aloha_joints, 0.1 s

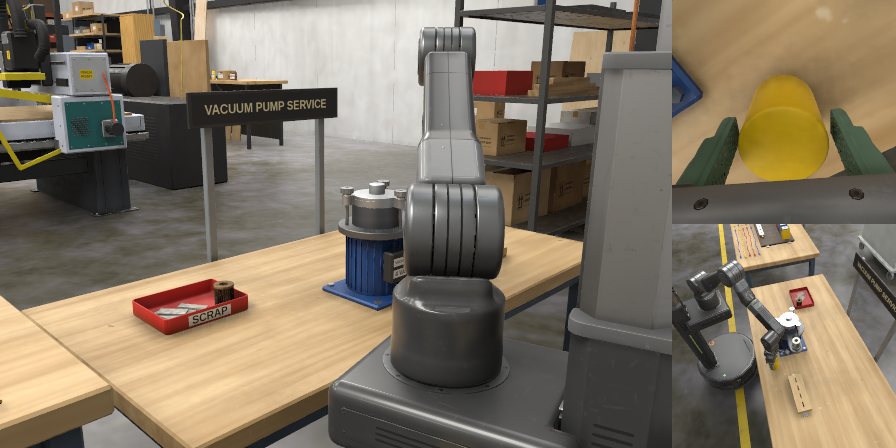R joints 66 67 60 0 53 -25, 254 -608 49, 0 0 -100, -66 -75 0, 70. Torso joints 474. Base. Camera -197 708 514, 50 -83 -25, -86 -51 0
[1.159, 1.164, 1.051, -0.003, 0.926, -0.430, 0.64, 0.474, 0.000, 0.000, 0.000]

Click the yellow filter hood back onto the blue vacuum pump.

[1.159, 1.164, 1.051, -0.002, 0.927, -0.430, 0.44, 0.474, 0.000, 0.000, 0.000]
